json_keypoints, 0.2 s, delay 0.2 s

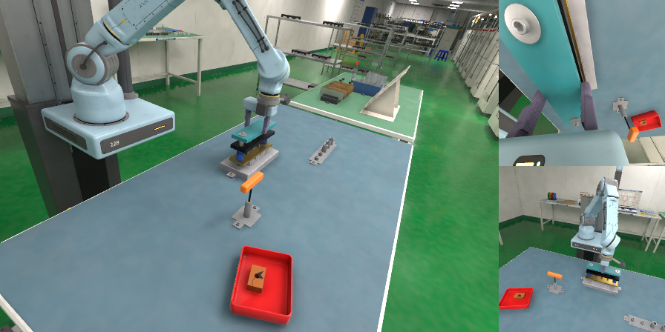R 546 240 138, 0 0 -100, 100 1 0, 56. Base. Camera 901 -495 486, -40 76 -52, 84 53 13
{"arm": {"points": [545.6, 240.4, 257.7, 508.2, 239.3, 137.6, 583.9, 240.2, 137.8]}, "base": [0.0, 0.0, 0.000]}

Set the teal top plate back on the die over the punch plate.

{"arm": {"points": [545.1, 240.4, 246.6, 511.8, 239.4, 126.7, 577.6, 240.2, 126.5]}, "base": [0.0, 0.1, 0.000]}
